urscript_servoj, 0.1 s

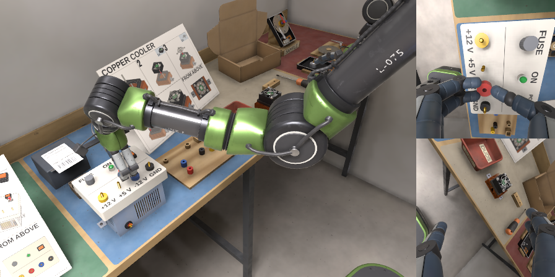R joints -14 -3 116 20 -112 31, 491 -79 172, 57 14 -81, 80 -30 51, 126, tips 0 -75 146, 12 74 147, -12 74 147. L joints 42 27 74 23 -73 140, 545 593 150, -6 -1 -100, 100 5 -7, 13, tips 0 16 130, 12 -14 131, -12 -15 131. Torso joints 781. Base. Camera -64 722 703, 66 -41 -63, -57 -82 -7
servoj([-0.2512, -0.0466, 2.0321, 0.3480, -1.9628, 0.5464]) # right
rq_move(0) # right
set_thumb([0.000, -0.075, 0.146]) # right
set_index([0.012, 0.074, 0.147]) # right
set_middle([-0.012, 0.074, 0.147]) # right
servoj([0.7362, 0.4767, 1.2971, 0.4039, -1.2798, 2.4385]) # left
rq_move(228) # left
set_thumb([0.000, 0.016, 0.130]) # left
set_index([0.012, -0.014, 0.131]) # left
set_middle([-0.012, -0.015, 0.131]) # left
set_torso([0.781])
set_base([0.000, 0.000, 0.0000])

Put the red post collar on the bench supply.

servoj([-0.2503, -0.0467, 2.0321, 0.3480, -1.9631, 0.5458]) # right
servoj([0.7698, 0.5148, 1.2375, 0.4128, -1.2815, 2.4002]) # left
rq_move(255) # left
set_thumb([0.000, 0.012, 0.128]) # left
set_index([0.012, -0.011, 0.129]) # left
set_middle([-0.012, -0.010, 0.129]) # left
set_base([0.000, 0.000, 0.0001])
